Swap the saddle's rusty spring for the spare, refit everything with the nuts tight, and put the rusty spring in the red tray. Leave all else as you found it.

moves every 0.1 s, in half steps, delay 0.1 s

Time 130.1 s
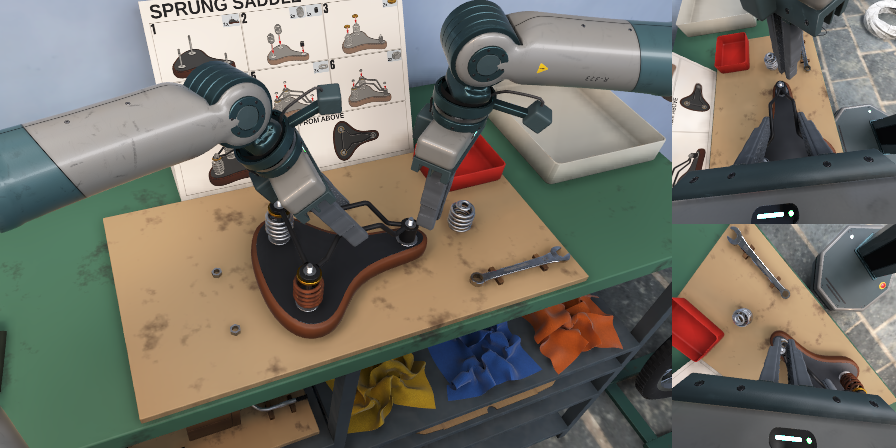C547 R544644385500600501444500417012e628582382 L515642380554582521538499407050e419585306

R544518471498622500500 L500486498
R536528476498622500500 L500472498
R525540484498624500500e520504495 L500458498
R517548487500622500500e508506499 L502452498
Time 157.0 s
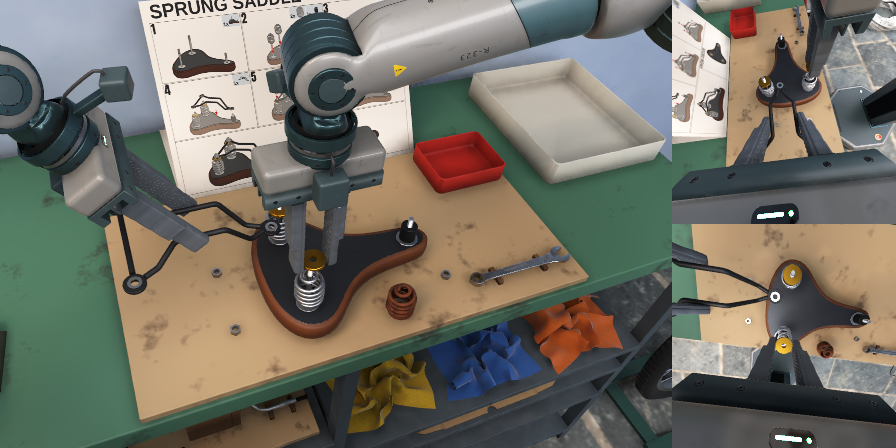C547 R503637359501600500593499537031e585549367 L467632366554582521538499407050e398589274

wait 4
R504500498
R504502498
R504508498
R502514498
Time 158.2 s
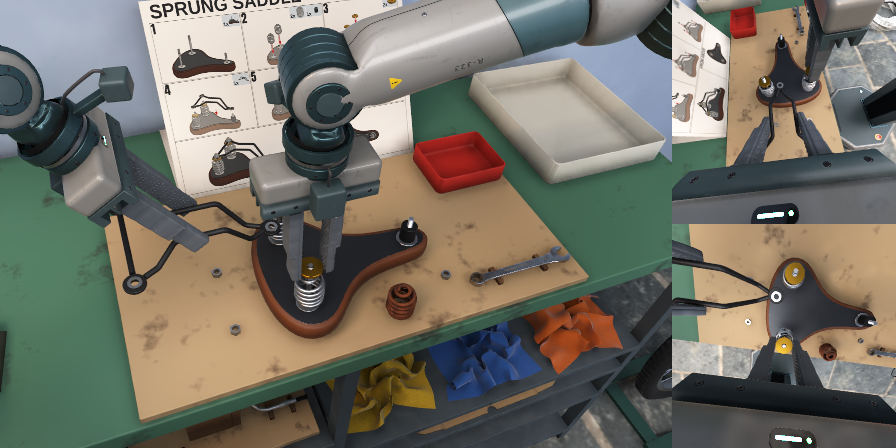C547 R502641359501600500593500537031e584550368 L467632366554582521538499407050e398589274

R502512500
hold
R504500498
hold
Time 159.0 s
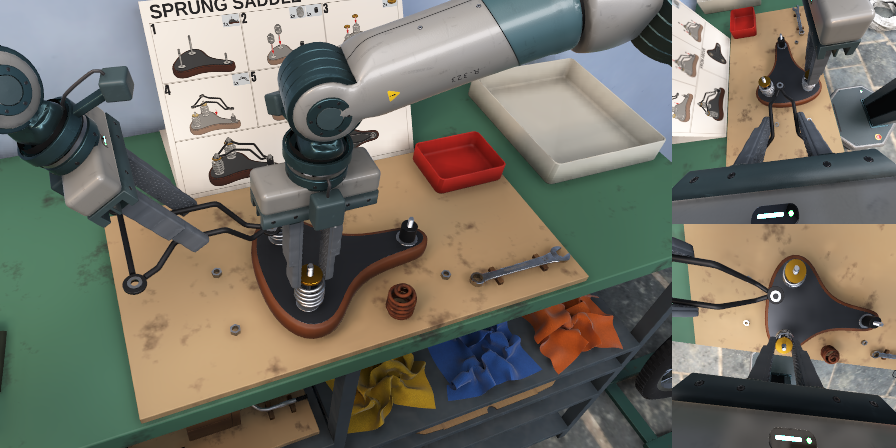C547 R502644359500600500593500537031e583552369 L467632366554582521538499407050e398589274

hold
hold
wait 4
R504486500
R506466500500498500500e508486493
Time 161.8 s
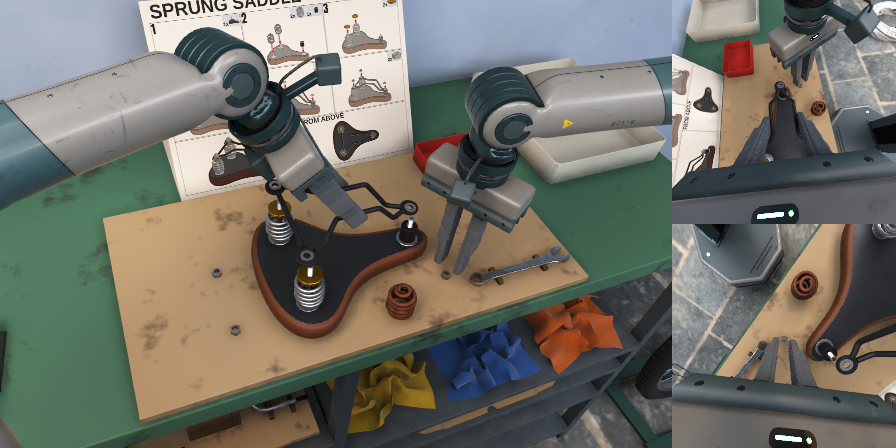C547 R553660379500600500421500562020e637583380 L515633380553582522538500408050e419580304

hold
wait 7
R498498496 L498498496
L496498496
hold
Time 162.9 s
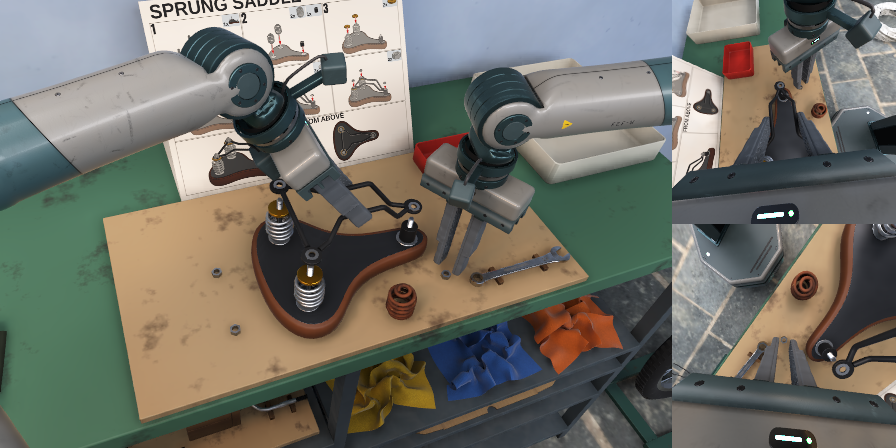C547 R552660379500600500421500562020e637583380 L516633380553582522538500408050e420580305

hold
hold
hold
R500476498502508500508
R500450498502518500500 L500498498498500500500
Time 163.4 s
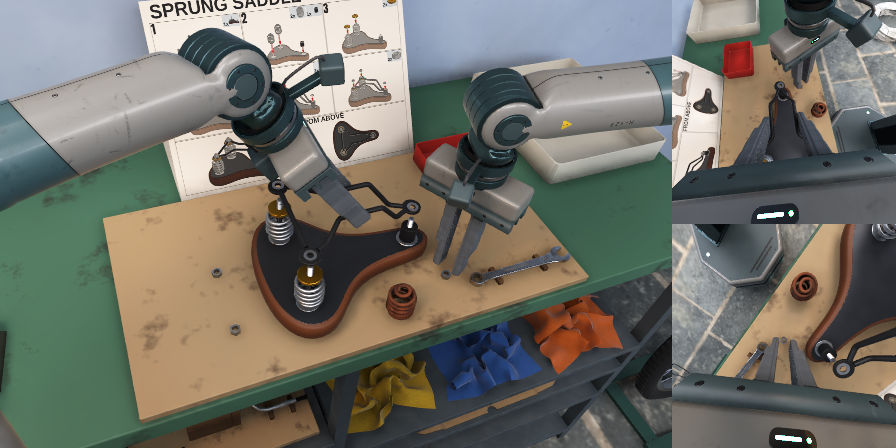C547 R552660379500600500421500562020e637583380 L515633380553582522538500408050e419581305

R498414498500530500500e501450486 L500498498496502498500
R496392500500540500500 L502498498494502498500
R477394515500548500500 L500500496494500498500
R454412529500552500500 L500500496494500498500
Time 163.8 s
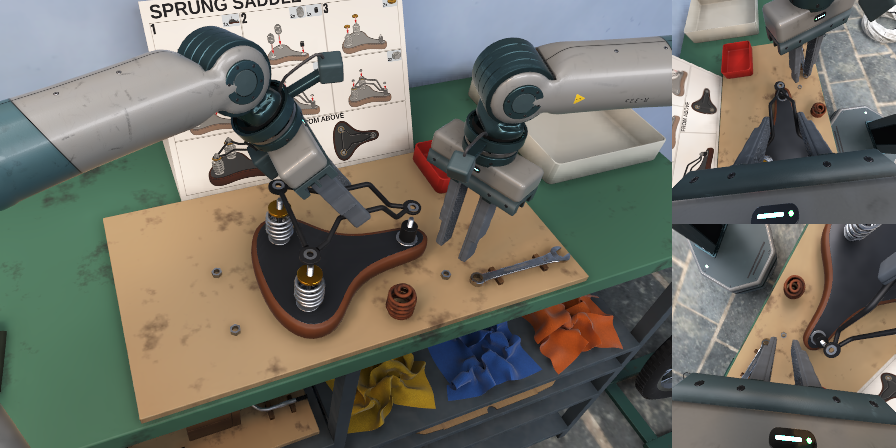C547 R552648379500600500432500573028e637576378 L515633380554582520538498407050e420581305

R439448542500548500500 L500498498496500498500
R435478544500540500500
R448496537500528500500 L500498498
R464500526500518500500
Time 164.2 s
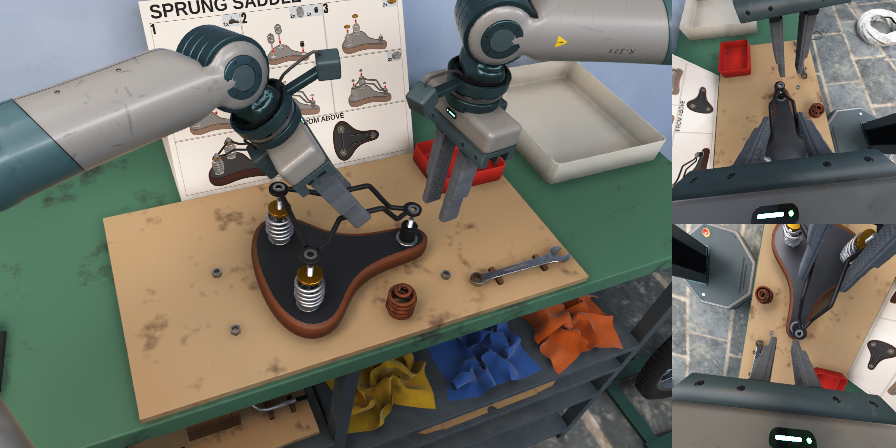C547 R543637386500600500455500589028e628569378 L515633380555582518538495408050e420582306

R481500513
R492498505502504500500
R498498500
hold
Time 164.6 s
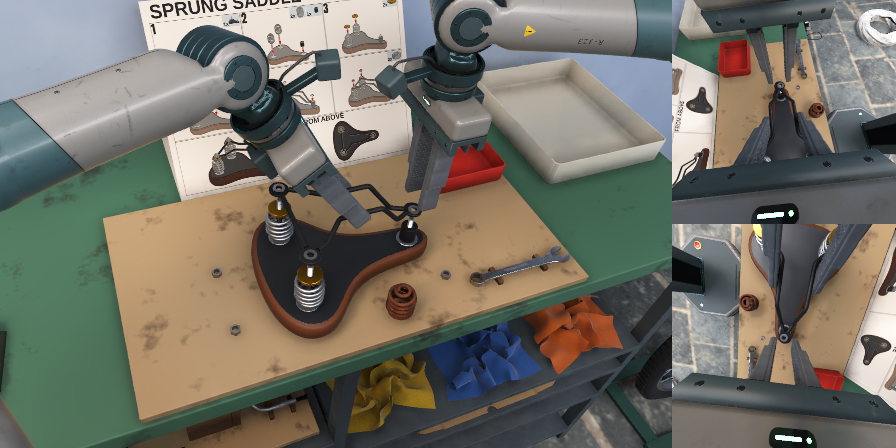C547 R539637389500600499462501593028e623569379 L515633380555582517538495408050e420582306

hold
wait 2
R500508498
R500518498e496506504
R500522498
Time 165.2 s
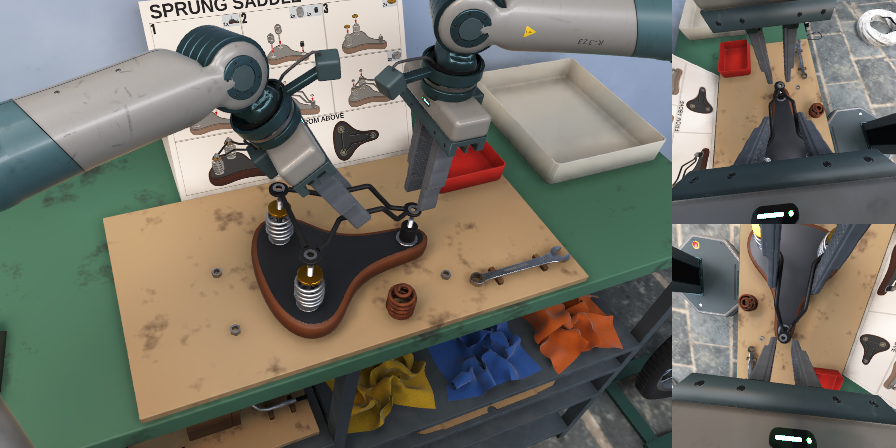C547 R538637390500600500462500593028e623569379 L515633380555582517538495408050e420582306

R500520498
R498516496
R500512496
R500506498
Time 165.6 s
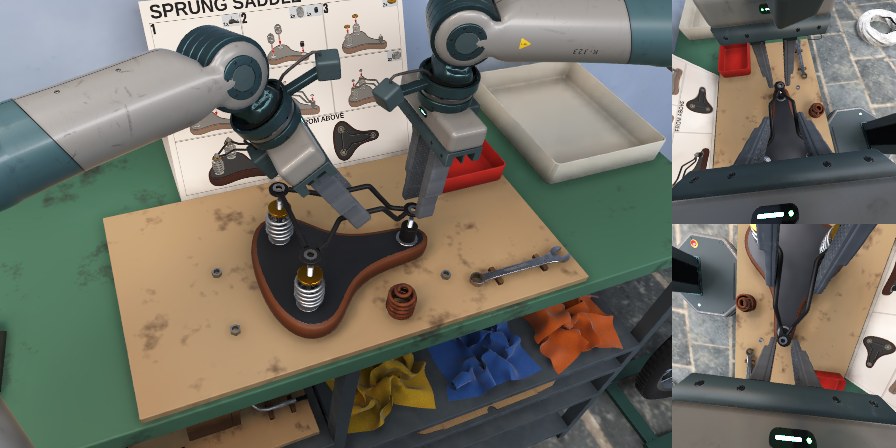C547 R538641390500600500462500593028e623571380 L515633380555582517538495408050e420582306

hold
hold
R500498498500500500489
hold
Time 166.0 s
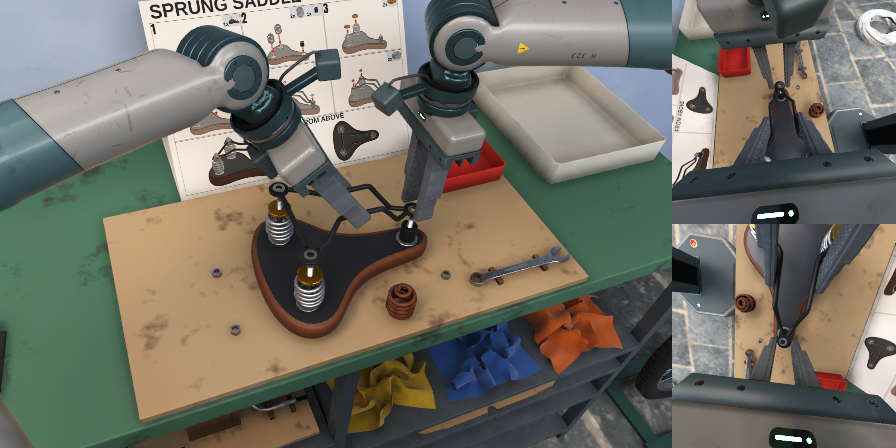C547 R538642390500600500462500593028e623571380 L515633380555582517538495408050e420582306

hold
hold
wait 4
R500498498500500500510
R500498498500500500504
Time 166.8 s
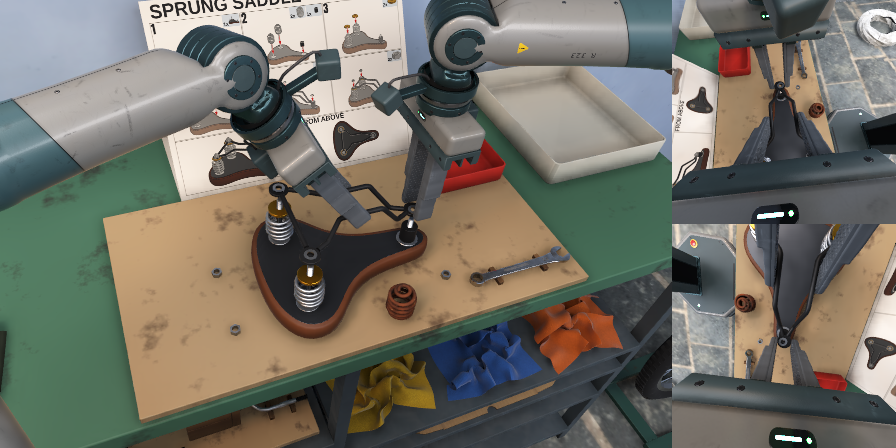C547 R538642390500600500462500593025e623571380 L515633380555582518538495408050e420582306

hold
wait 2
R502496496
hold
hold
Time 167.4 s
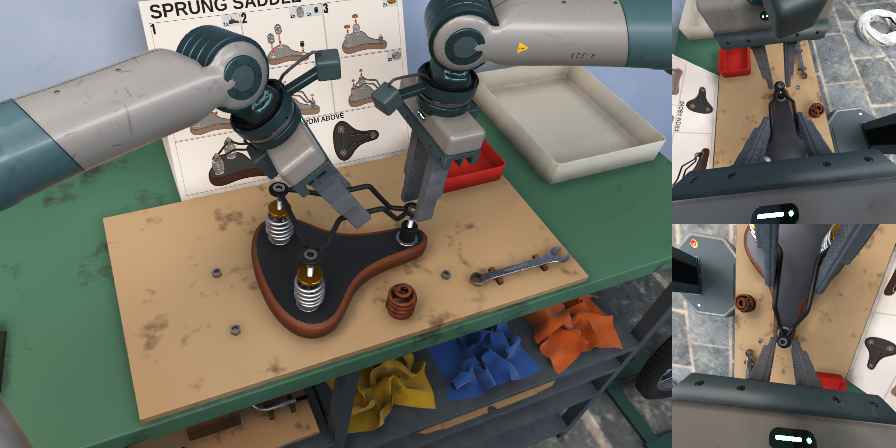C547 R538642390500600500462500593029e623571380 L515633380555582517538495408050e420582306

R500496498
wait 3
R500498498
hold
hold
R500498498500500500487
hold
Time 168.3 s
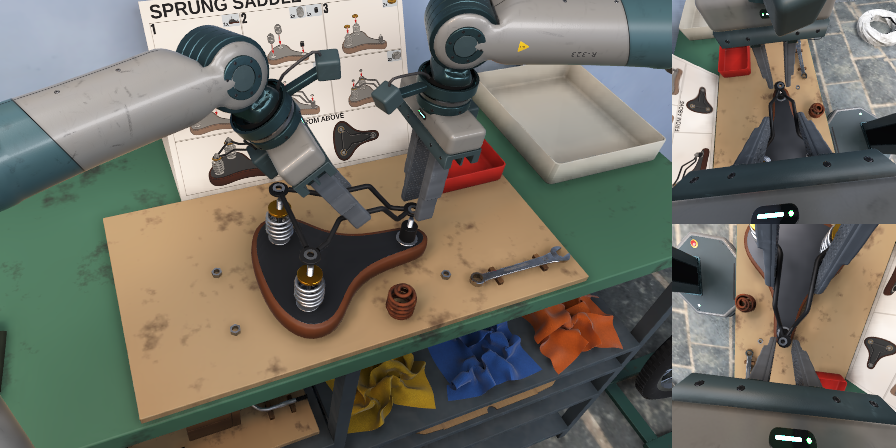C547 R538642390500600500462500593029e623571380 L515633380555582517538495408050e420582306

hold
hold
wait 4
R500498498502500500505
hold
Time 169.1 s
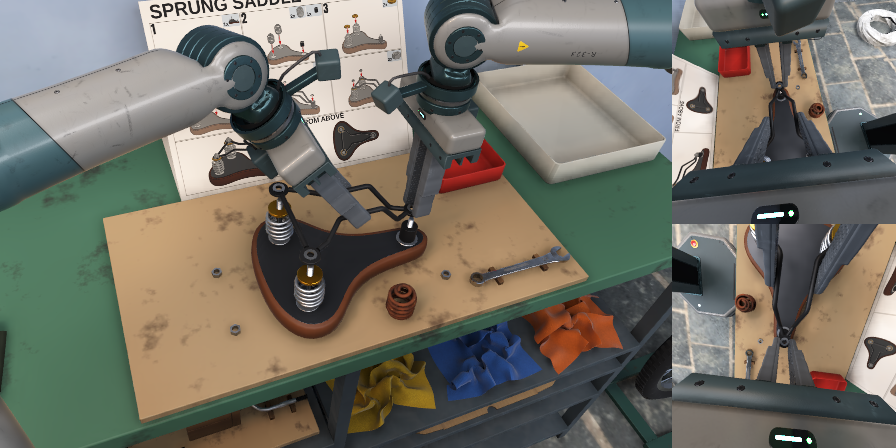C547 R538642390500600500462500593016e623571380 L515633380555582517538495408050e420582306

hold
R500498498500500500500
hold
hold
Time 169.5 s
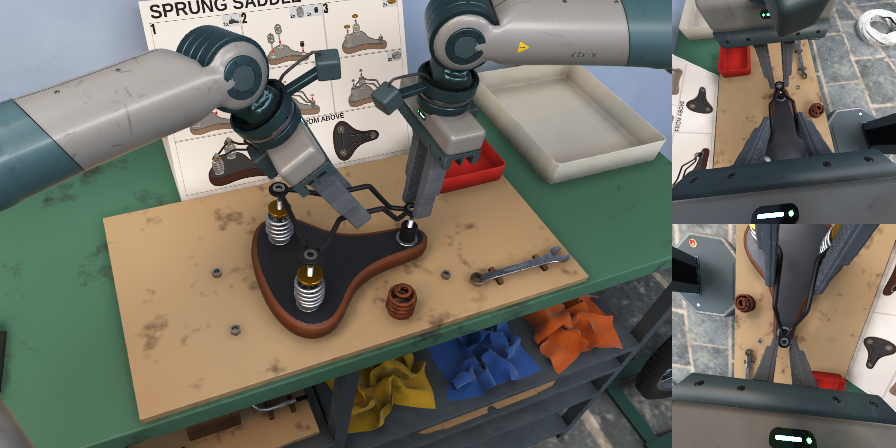C547 R538642390500600500462500593021e623571380 L515633380555582517538495408050e420582306

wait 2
R504488494500494500500
R511472491500486500500
R529466478500460500500
R555476459500424500500
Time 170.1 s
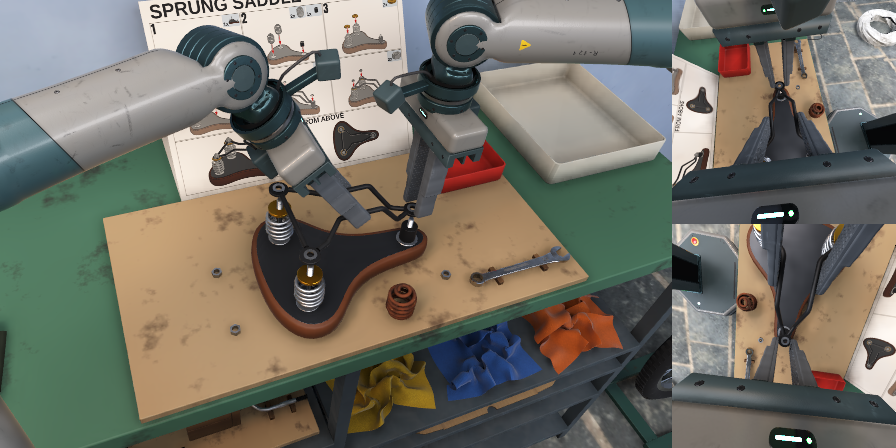C547 R539640389500600500459500591021e623570380 L515633380555582517538495408050e420582306

R569500448500394500500e567524494
R567524450500378500500e564538498
R551550461500372500500e544552505
R530574476498372498500e525564514
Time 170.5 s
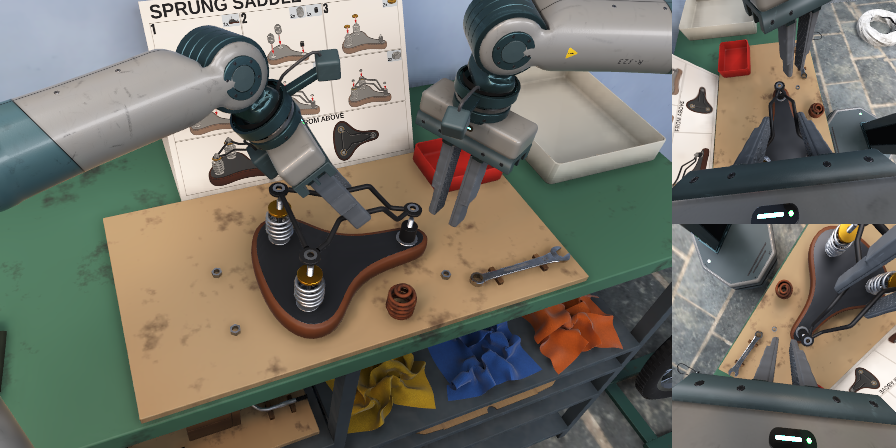C547 R550640381500600501413499550021e636575378 L515633380555582518538495408050e420582306

R513586487498382498500e509566517
R504582494498398498500
R502566496500420500500
R502548496500442500500
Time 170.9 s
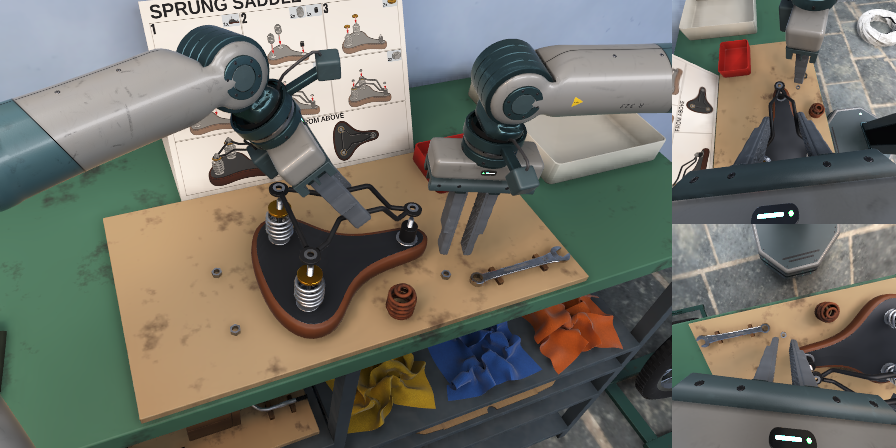C547 R552653379500600500400500490021e637583380 L515633380555582517538495408050e420582306

R500530498500464500500
R500514498500482500500
R498504498
hold
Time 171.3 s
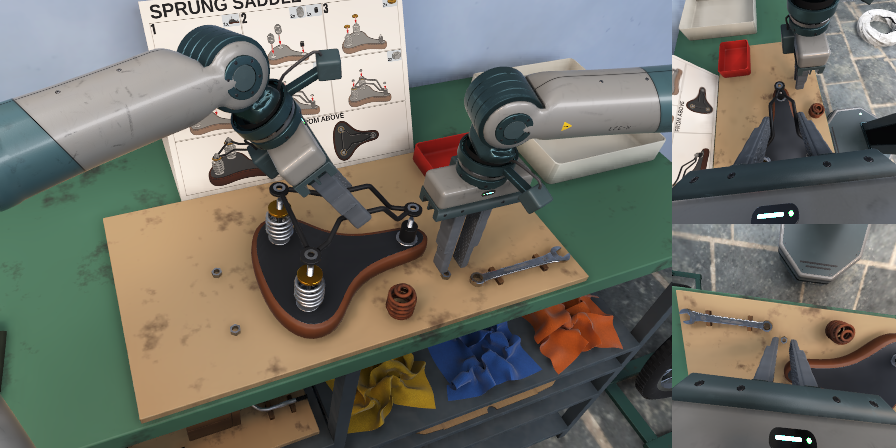C547 R552660379500600500407500463021e637589381 L515633380555582517538495408050e420582306

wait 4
L500500498498500498500
L502504498
L502510498
R500500498 L502514496
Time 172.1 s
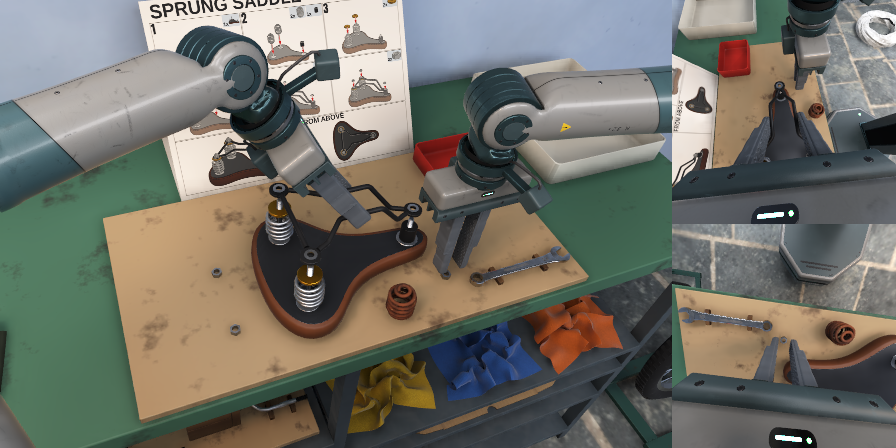C547 R552660379500600500407500463021e637589381 L515634380555582517538494408050e420583306

R500514498502498500500 L500516496
R500528498 L500516496
R502536498500498500500 L498514498
R502532498 L498514498
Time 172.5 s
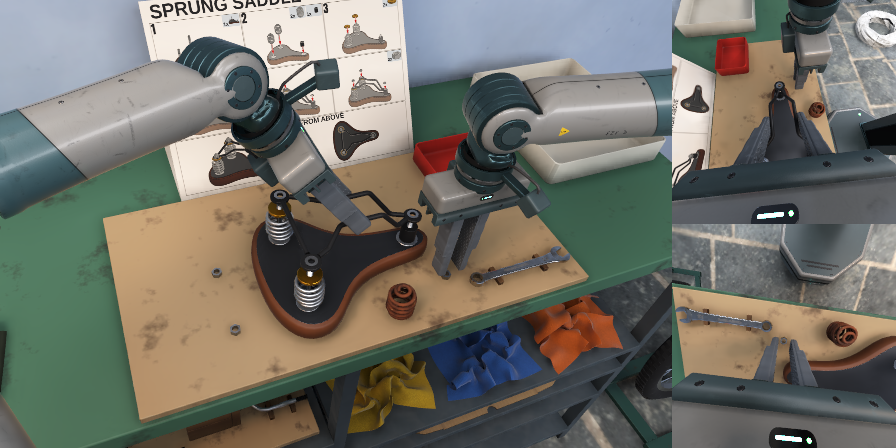C547 R552662379500600500407500462021e637590382 L516637380555582517538493408050e420585307

R502520498 L498514498
L500514498
L500512498e502506504
L500512498e502506504
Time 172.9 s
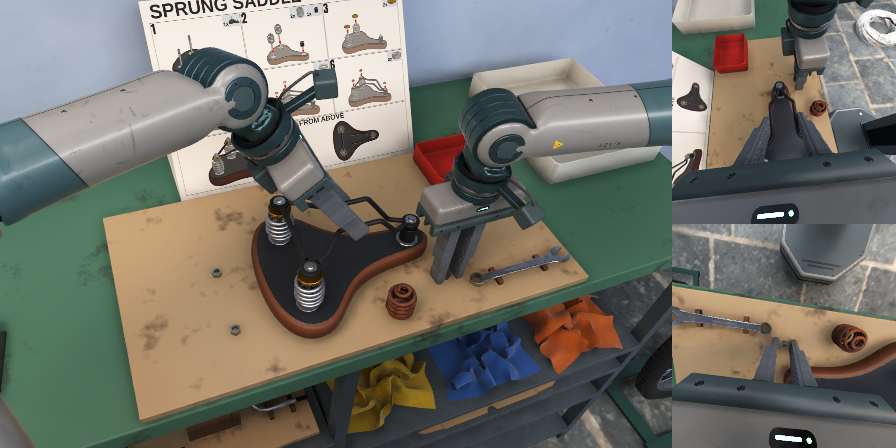C547 R553666379500600500407500462021e637593382 L516640380555582517538493408050e419586307

Le502502502
hold
hold
R498498498500500500479
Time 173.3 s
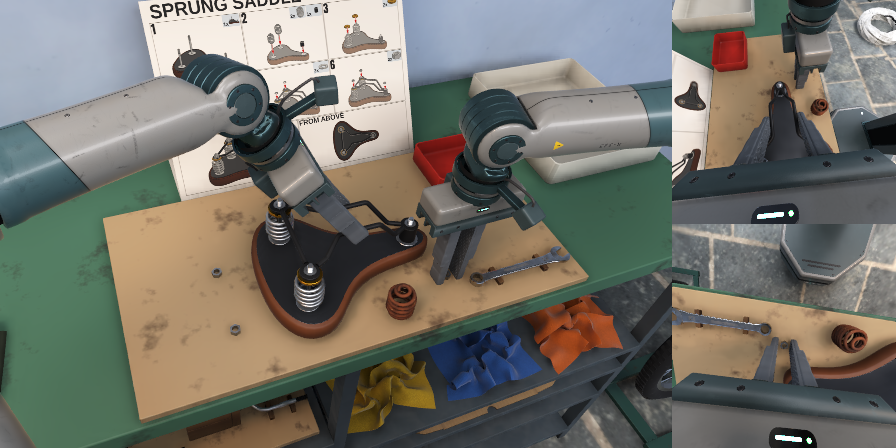C547 R553666379500600500407500462021e637593382 L516641380555582517538494408050e420586307

hold
hold
R500498498
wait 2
L500500496500502500520
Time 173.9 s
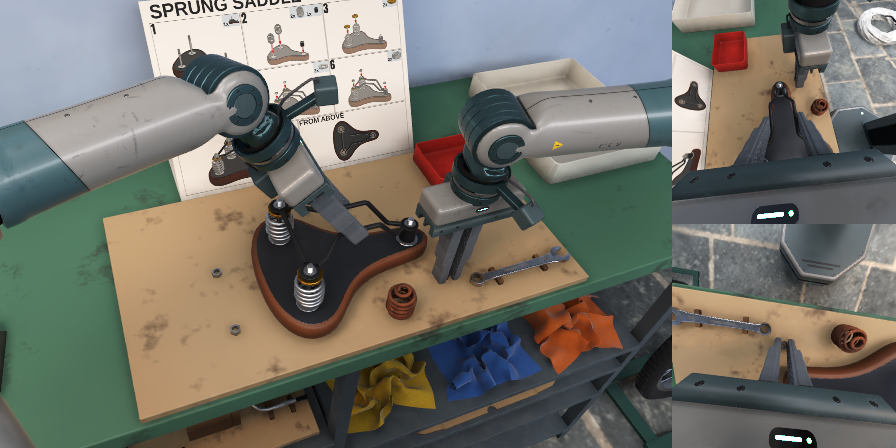C547 R552666379500600500407500462012e637593382 L515641380555582517538494408050e420586307

hold
hold
hold
hold
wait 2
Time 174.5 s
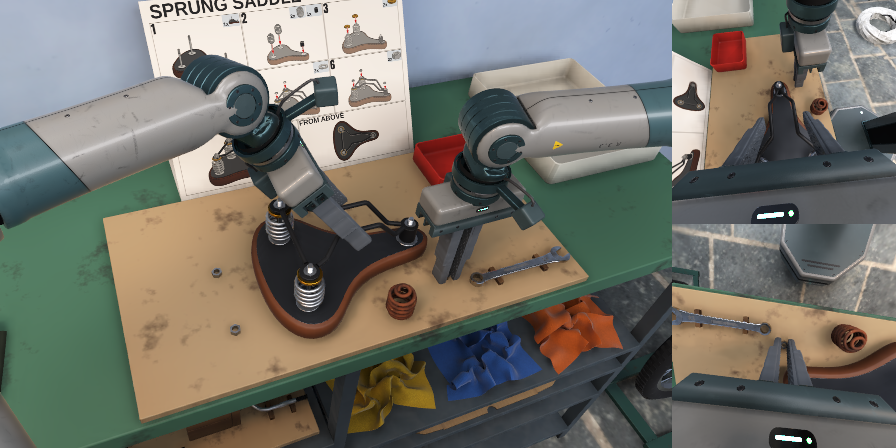C547 R552666379500600500407500462012e637593382 L516641380555582517537494407070e420586307

hold
R500486498500492500500 L494488496
R500464498500480500500e498480498 L482470493
R498430498502462500500e498460494 L457458483500498504500
R498398500502444500500 L428456469497500510500
R482390507500428500500 L403470456497500518460
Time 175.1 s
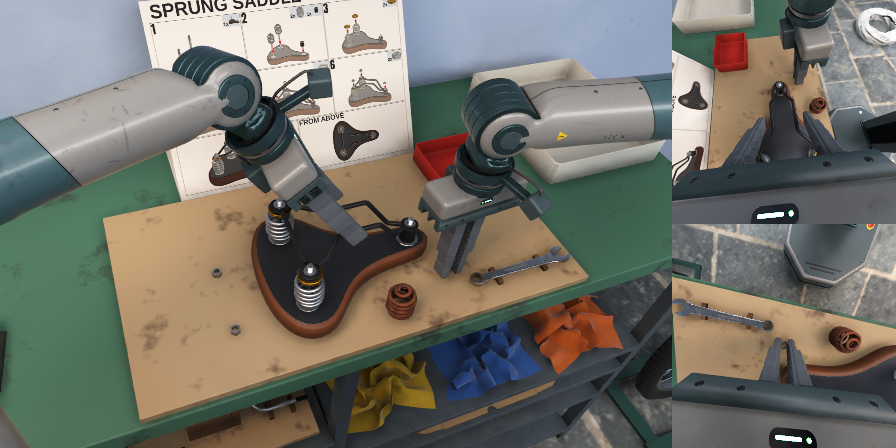C547 R552661380500600500412500453012e637589382 L513638379555582517537494407070e418585305

R454402525500416500500 L389490449494500526460e469470448
R431434540500418498500 L397524453492500532460
R423466545500430498500 L422562465490500533470
R433488540500448500500 L453586479492502534500
